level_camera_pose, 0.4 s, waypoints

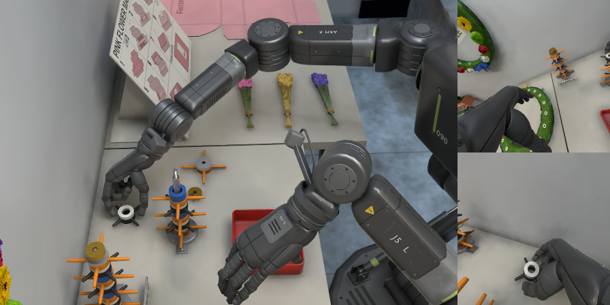R -232 951 751, 1 86 -50, -100 0 -2, 29, tips 15 15 125, 15 76 125, 6 43 74, -10 40 66, -22 39 60. L 41 734 463, 0 100 0, 93 0 37, 96, tips 15 12 123, 21 -106 124, 4 -106 125, -13 -107 122, -28 -104 102. Camera 973, -1 72 70, 100 1 0
R442738438501586450400500498029t500500500i500500500m500500500r500500500l500500500 L510684366500600500593500537096t500500500i500500500m500500500r500500500l500500500

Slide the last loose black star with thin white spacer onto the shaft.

R442739438501586450400499498004t500508500i500491500l501501499
